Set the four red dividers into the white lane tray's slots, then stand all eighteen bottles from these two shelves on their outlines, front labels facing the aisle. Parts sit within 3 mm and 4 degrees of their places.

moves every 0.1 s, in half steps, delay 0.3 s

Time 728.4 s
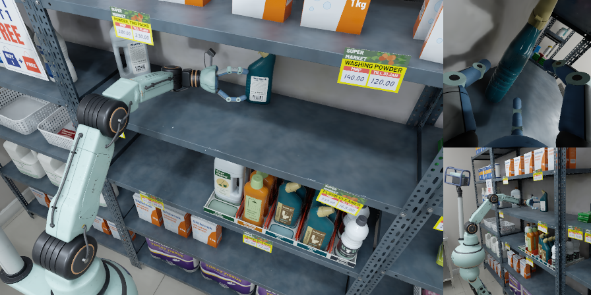C543 R517644495600500494494500400099t500442647i550529647m450529647e419628421

R536500498
R520500500
R506500499
hold
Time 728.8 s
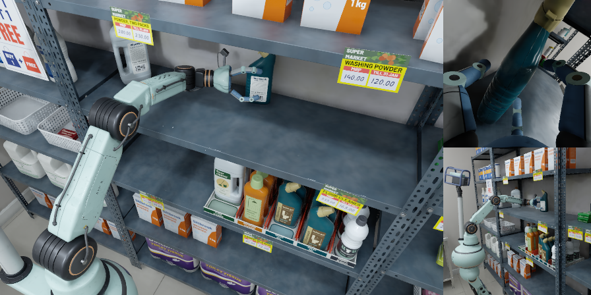C543 R528644494600499494494500400099t500442647i550529647m450529647e424632423

hold
Rt500513500i491495500m509495500
Rt500524501i486492500m514492500
hold
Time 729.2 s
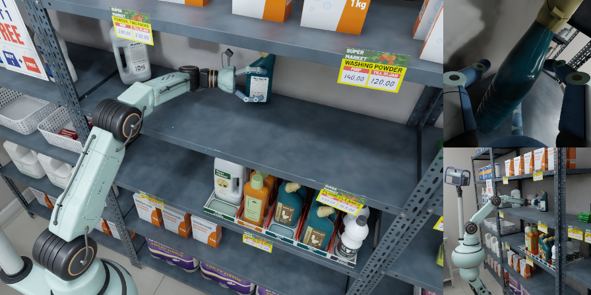C543 R530644494600499494494500400099t500442647i550529647m450529647e426633423

Rt500520501
Rt500520499m504498500
Rt500521498i496497499m505496500
Rt500525494i495493498m507493499
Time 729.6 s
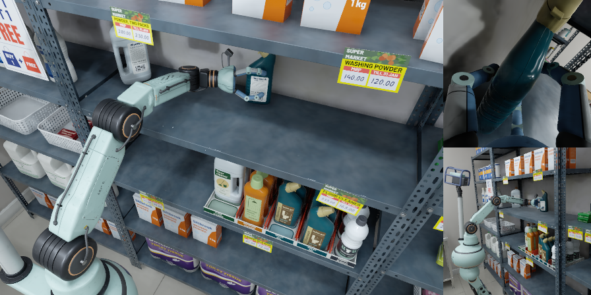C543 R530644494600499494494500400070t500461648i539522647m461523647e426633423

Ri494488497m509488498
Rt500521494i493482497m510483497
Ri491477496m511477496
Ri489476495m511476495
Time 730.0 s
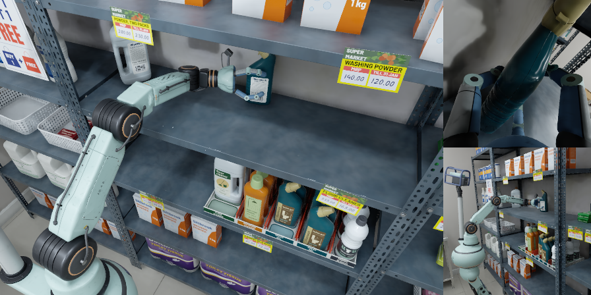C543 R530644494600499494494501400066t500469650i537527647m462526647e426633423

hold
hold
R498496502
R498494502
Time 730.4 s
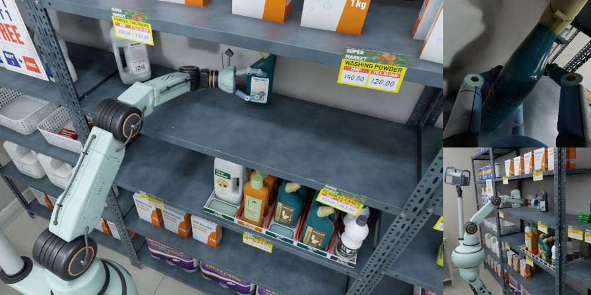C543 R531644494600499494494500400064t500467651i537523647m464524647e426633423

R500486502
R500480500
R500474498500500502500i499498500m503498499
R500470498i498496500m504497499
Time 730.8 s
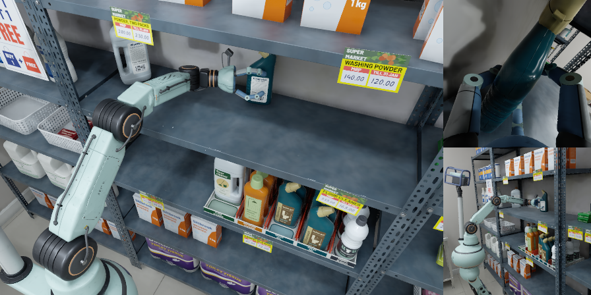C543 R530644494600499494494500400064t500466651i537522647m463522647e426633423

R500478500i498494500m506495498
Ri498486500m508487498
Ri496479498m510480497
R498498498i493478497m511476496
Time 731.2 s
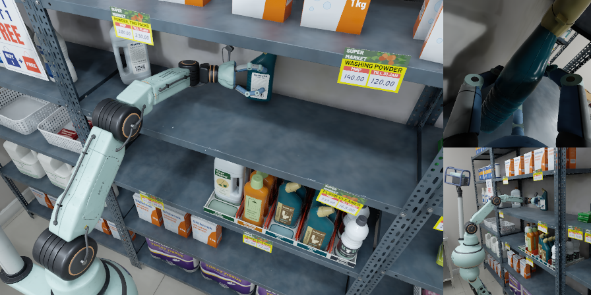C543 R531639495600500494494500400066t500469651i536527647m462527647e425632423

hold
R498496496500498500500
R494498485500492500500
R487496468500484500500
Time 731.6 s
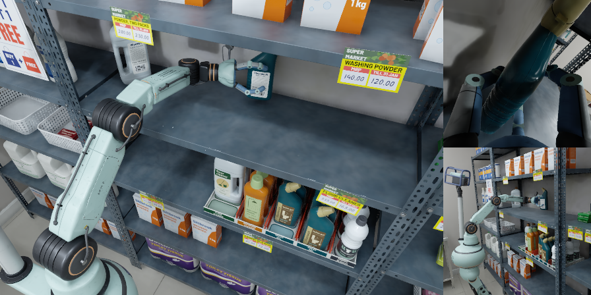C543 R531638495600500494494500400065t500468651i537525647m463525647e425632423

R477496449502474500500
R473496437502468500500i500495499m503497499
R471498430500464500500i501492499m506496499
R471500430500462500500i501489498m508493498
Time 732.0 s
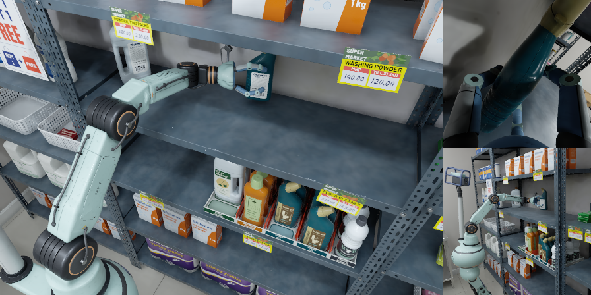C543 R529638492600500501501499400064t500467651i536524647m462523647e423626417

R471500432500464502500i500482497m510486498
R473500435500466502500i496480497m511479497
R475498439500468500500i493478497m511476496
R478498445500470500500
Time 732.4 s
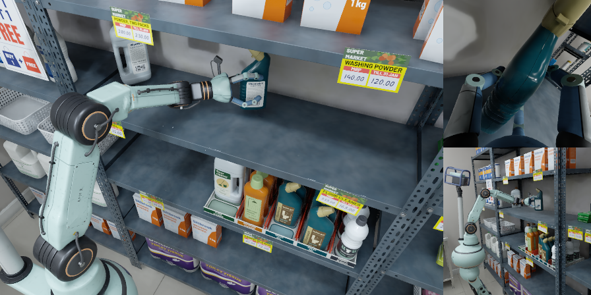C543 R523639478596499528528499404066t500470650i537527647m463528647e414610395

R481498454500474500500
R482500458500476500500
R484498462500478500500
R482496460500478500500
